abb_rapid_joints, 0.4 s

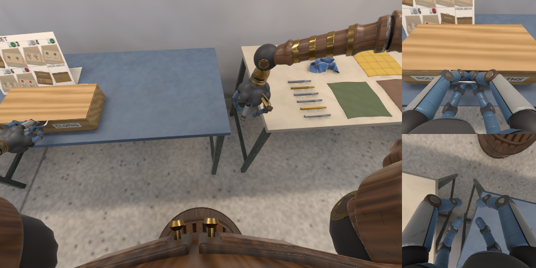R joints 50 104 -116 115 92 -61 2, 603 -254 149, 0 0 -100, 51 86 0, 55, tips 0 -37 179, 37 0 179, 0 37 179, -37 0 179. L joints 106 73 -111 92 -82 13 -75, 620 753 99, 86 1 -51, 38 -70 61, 0, tips 0 11 178, 10 -1 176, 2 -9 176, -10 0 177. Torso joints 366. Base. Camera 104 -2 795, 52 -4 -86, -7 -100 0
T_ROB_R: MoveAbsJ [50.2,103.6,-115.8,115.3,91.8,-61.0,2.5], vmax, fine, tool0;
T_ROB_R: g_MoveTo 54.8;
T_ROB_R: Set_thumb [0.0,-37.0,178.7];
T_ROB_R: Set_index [36.8,0.0,178.6];
T_ROB_R: Set_middle [-0.1,37.4,178.8];
T_ROB_R: Set_ring [-37.4,0.1,178.8];
T_ROB_L: MoveAbsJ [106.4,72.7,-111.0,92.1,-82.3,12.9,-74.8], vmax, fine, tool0;
T_ROB_L: g_MoveTo 0.5;
T_ROB_L: Set_thumb [0.0,11.1,177.9];
T_ROB_L: Set_index [10.2,-0.7,176.5];
T_ROB_L: Set_middle [1.9,-9.0,176.3];
T_ROB_L: Set_ring [-10.2,0.2,177.0];
Set_torso [365.8];
Set_base [0.0,0.0,0.0];

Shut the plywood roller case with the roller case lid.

T_ROB_R: g_MoveTo 54.5;
T_ROB_R: Set_thumb [0.0,-37.1,178.7];
T_ROB_R: Set_index [36.9,0.0,178.5];
T_ROB_R: Set_middle [-0.1,36.8,178.8];
T_ROB_R: Set_ring [-36.8,0.1,178.8];
T_ROB_L: MoveAbsJ [106.2,72.9,-111.1,92.1,-82.4,12.8,-74.5], vmax, fine, tool0;
T_ROB_L: g_MoveTo 0.6;
T_ROB_L: Set_thumb [0.0,6.8,174.8];
T_ROB_L: Set_index [5.5,1.7,173.4];
T_ROB_L: Set_middle [-1.4,-5.3,173.4];
T_ROB_L: Set_ring [-3.8,-1.0,173.1];
Set_base [0.1,0.0,0.0];
